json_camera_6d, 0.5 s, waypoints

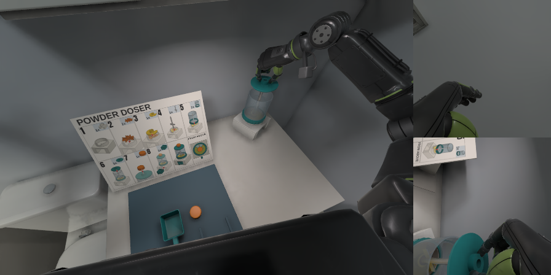R 219 -220 556, 16 24 96, -93 -28 23, 14, tips 15 24 125, 15 61 126, 7 45 63, -10 43 55, -22 42 51. L -591 -62 135, 40 -82 40, 88 46 7, 96, tips 15 12 123, 21 -106 124, 4 -106 125, -13 -107 122, -28 -104 102. Base. Head -10 53. Camera 1421, 0 -60 -80
{"right": {"position": [0.219, -0.220, 0.556], "rotation": [-0.326, 0.928, -0.181, -0.931, -0.282, 0.233], "gripper": 0.014, "thumb": [0.015, 0.024, 0.125], "index": [0.015, 0.061, 0.126], "middle": [0.007, 0.045, 0.063], "ring": [-0.010, 0.043, 0.055], "little": [-0.022, 0.042, 0.051]}, "left": {"position": [-0.591, -0.062, 0.135], "rotation": [0.246, -0.327, -0.912, 0.883, 0.463, 0.073], "gripper": 0.096, "thumb": [0.015, 0.012, 0.123], "index": [0.021, -0.106, 0.124], "middle": [0.004, -0.106, 0.125], "ring": [-0.013, -0.107, 0.122], "little": [-0.028, -0.104, 0.102]}, "base": [0.000, 0.000, 0.000], "head": [-0.180, 0.930]}

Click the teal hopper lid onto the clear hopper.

{"right": {"position": [0.220, -0.214, 0.561], "rotation": [-0.335, 0.925, -0.181, -0.931, -0.295, 0.215], "gripper": 0.000, "thumb": [0.016, 0.041, 0.121], "index": [0.018, 0.043, 0.120], "middle": [0.007, 0.045, 0.063], "ring": [-0.010, 0.044, 0.055], "little": [-0.022, 0.042, 0.051]}, "left": {"position": [-0.591, -0.062, 0.135], "rotation": [0.246, -0.326, -0.913, 0.883, 0.463, 0.073], "gripper": 0.096, "thumb": [0.015, 0.012, 0.123], "index": [0.021, -0.106, 0.124], "middle": [0.004, -0.106, 0.125], "ring": [-0.013, -0.107, 0.122], "little": [-0.028, -0.104, 0.102]}, "base": [0.000, 0.000, 0.000], "head": [-0.179, 0.930]}
